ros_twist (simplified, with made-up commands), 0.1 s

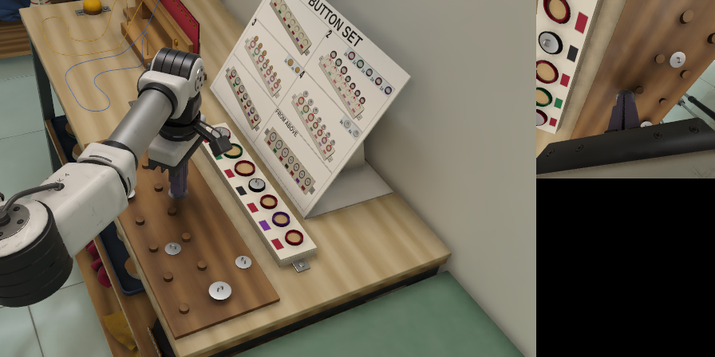R 648 109 48, 1 1 -100, -38 -93 -1, 1. Camera 716 -663 774, 8 74 -67, 100 -2 10

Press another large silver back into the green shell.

twist: {linear: {x: 0.077, y: 0.119, z: 0.046}, angular: {x: 0.01, y: 0.04, z: -0.66}}
gripper: {position: 0.000}
